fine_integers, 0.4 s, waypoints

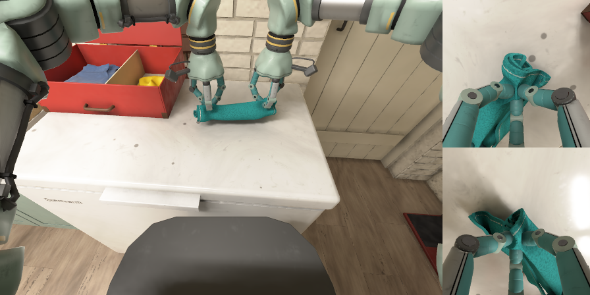R 577 -128 76, -1 4 -100, -57 82 3, 8, tips 0 -12 143, 11 8 143, -10 5 142. L 563 35 76, 0 -4 -100, 44 90 -3, 6, tips 0 10 143, 9 -6 143, -10 -5 144. Base. Head 0 48. Camera 105 0 402, 66 0 -75, 0 -100 0
57665,-12810,7553,-9281,29961,565,818,0,-1210,14311,1053,826,14286,-959,494,14234,56326,3514,7629,7057,30517,-578,577,0,1014,14290,911,-586,14301,-1039,-534,14383,0,0,0,5,8386

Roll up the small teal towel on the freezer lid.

57300,-12944,8124,-9246,29965,536,770,0,510,13209,-1167,-675,12557,1341,-791,12437,55897,3684,8204,7016,30539,-519,1231,0,-721,13189,-1443,830,12410,1617,886,12349,24,0,3,6,8384
